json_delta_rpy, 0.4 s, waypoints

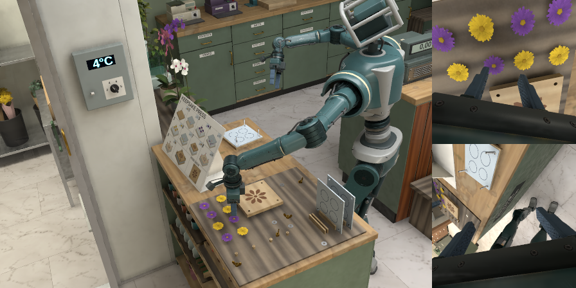R 526 -93 1071, -16 55 -82, 19 -80 -57, 110. L 299 667 925, 7 -5 -100, 57 -82 8, 52. Base. Camera -447 1700 2034, 52 -67 -54, -82 -57 -9

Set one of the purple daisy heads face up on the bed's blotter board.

{"right": {"position": {"x": -0.2, "y": 0.1, "z": -0.9}}, "left": {"position": {"x": -12.0, "y": 13.1, "z": -11.9}, "rotation": {"roll": 2.1, "pitch": 4.2, "yaw": -1.8}}, "base": {"forward": 0.0, "left": -0.2, "turn_left": 0.0}}
